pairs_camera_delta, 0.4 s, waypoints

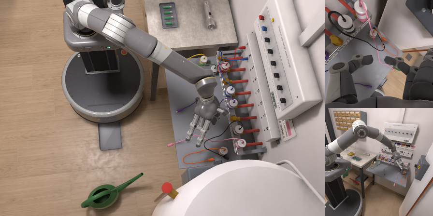R 225 86 1469, 19 71 68, -68 59 -43, 28, tips 0 -27 158, 30 125 157, 0 24 160, -30 125 157. Base. Camera 1597, 6 -31 -95

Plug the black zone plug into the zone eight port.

position x=-18 y=+5 z=-8 rotation rx=-8.9 ry=-18.3 rz=-13.4 grip=+1 thumb thumb_x=+0 thumb_y=+0 thumb_z=+0 index index_x=+0 index_y=+0 index_z=+0 middle middle_x=+0 middle_y=+0 middle_z=+0 ring ring_x=+0 ring_y=+0 ring_z=+0
